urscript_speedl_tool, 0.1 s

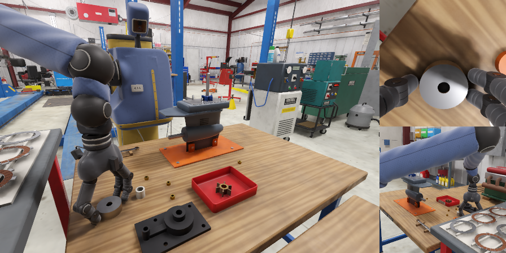R -214 361 377, 0 100 1, 36 -1 93, 65, tips 0 -45 177, 15 43 178, -15 43 178. Camera 384, 1 33 94, 100 -2 0

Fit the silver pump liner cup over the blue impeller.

speedl(in_tool([0.000, 0.000, 0.000, 0.00, 0.00, 0.00]), a=5)
rq_move(161)
set_thumb([0.000, 0.014, 0.000])
set_index([0.000, -0.014, 0.000])
set_middle([0.000, -0.014, 0.000])
